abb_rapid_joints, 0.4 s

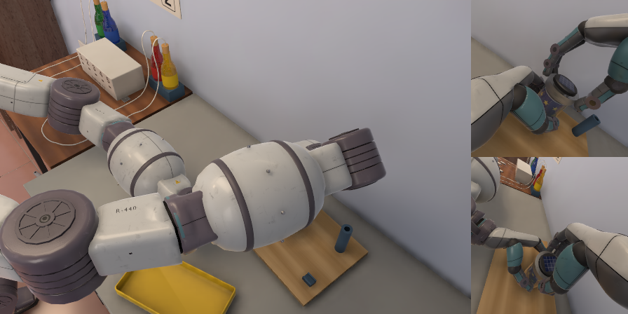R joints -50 138 84 44 132 -82 -80, 924 -404 126, 0 1 -100, 19 98 1, 70, tips 21 12 153, 33 104 155, 9 101 155. L joints 104 -17 -84 54 -4 -73 161, 923 -411 51, 71 -56 -43, -62 -79 1, 56, tips 22 -24 153, 30 -99 155, 6 -103 154. Torso joints 277. Camera 588 -840 809, 26 62 -74, 92 -39 0
T_ROB_R: MoveAbsJ [-49.7,138.3,83.6,43.8,131.8,-81.8,-79.7], vmax, fine, tool0;
T_ROB_R: g_MoveTo 69.6;
T_ROB_R: Set_thumb [21.4,12.3,153.1];
T_ROB_R: Set_index [33.3,103.8,154.6];
T_ROB_R: Set_middle [8.6,100.8,154.9];
T_ROB_L: MoveAbsJ [104.0,-17.4,-83.7,54.4,-4.0,-72.9,160.5], vmax, fine, tool0;
T_ROB_L: g_MoveTo 56.4;
T_ROB_L: Set_thumb [22.0,-24.5,153.0];
T_ROB_L: Set_index [29.8,-99.2,154.5];
T_ROB_L: Set_middle [6.1,-103.3,153.6];
Set_torso [277.2];

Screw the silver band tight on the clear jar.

T_ROB_R: MoveAbsJ [-48.5,134.0,82.1,51.9,130.2,-72.9,-68.2], vmax, fine, tool0;
T_ROB_R: g_MoveTo 51.6;
T_ROB_R: Set_thumb [22.3,31.5,151.4];
T_ROB_R: Set_index [32.9,93.4,153.7];
T_ROB_R: Set_middle [8.6,92.5,152.9];
T_ROB_L: MoveAbsJ [104.1,-17.4,-83.7,54.5,-4.1,-73.0,160.5], vmax, fine, tool0;
T_ROB_L: g_MoveTo 41.4;
T_ROB_L: Set_thumb [22.1,-47.6,148.0];
T_ROB_L: Set_index [29.8,-83.2,152.7];
T_ROB_L: Set_middle [7.1,-96.3,153.6];
